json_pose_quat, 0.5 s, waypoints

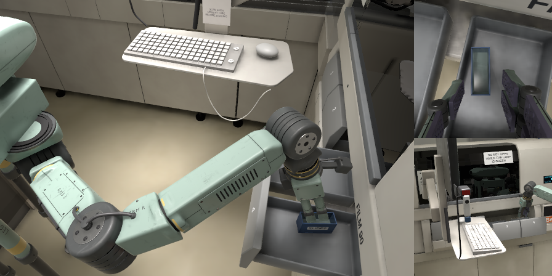R 888 -18 990, 37 5 -93, 13 -99 0, 45. Camera 718 -386 1568, -13 67 -73, 99 17 -2
{"arm": {"position": [0.888, -0.018, 0.990], "rotation": [0.011, -0.980, -0.063, -0.190], "gripper": 0.045}}

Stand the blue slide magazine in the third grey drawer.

{"arm": {"position": [0.887, -0.017, 0.910], "rotation": [0.012, -0.988, -0.070, -0.138]}}
